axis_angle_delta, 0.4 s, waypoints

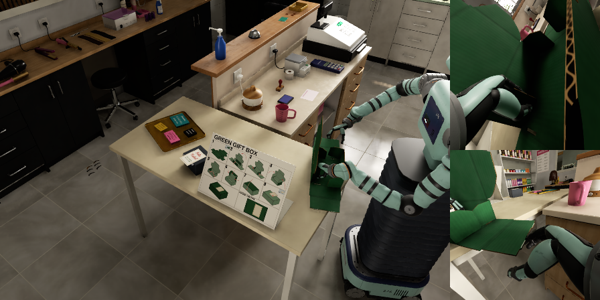R 382 -271 853, 6 78 -62, 100 -7 0, 54, tips 12 6 105, 17 72 105, 3 72 105. L 500 49 878, 31 -7 -95, -62 74 -26, 0, tips 11 -34 102, 16 -44 105, 4 -43 104. Base. Camera 728 1325 2113, 14 -74 -65, -99 -16 -2

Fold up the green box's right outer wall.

right position: 0.5 4.8 2.1; rotation: -0.61 0.71 0.33 0.2; gripper: 5.4; thumb: 0.0 0.0 0.0; index: 0.0 0.0 0.0; middle: 0.0 0.0 0.0
left position: 0.2 -0.2 -1.4; rotation: 0.20 0.98 -0.06 1.3; thumb: 0.5 -2.0 -0.9; index: 0.1 1.6 -0.8; middle: 0.0 0.5 -0.3
base: 0.0 0.0 0.0
